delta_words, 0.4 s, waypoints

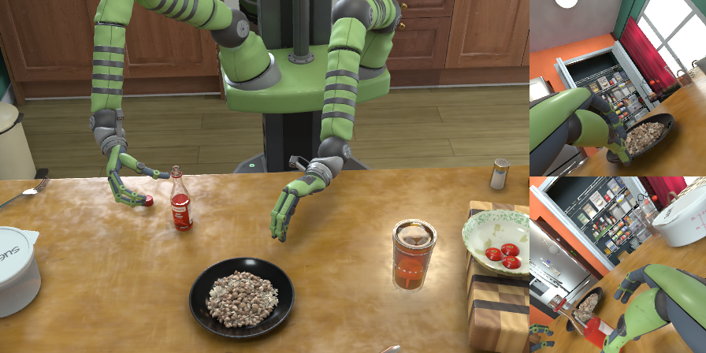R -306 1045 1270, 84 31 -45, -47 1 -88, 86, tips 15 -9 143, 23 91 144, 6 92 143. L 2 1064 1113, -36 69 -62, 35 72 60, 17, tips 15 -25 147, 23 -57 143, 6 -57 143. Camera 1139, -2 63 78, 100 3 0

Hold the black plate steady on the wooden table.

R right 101 down 39 near 40 tipaway 0t500500499i500500500m500500500 L left 33 down 48 near 42 open 1t500500500i500500500m500500500
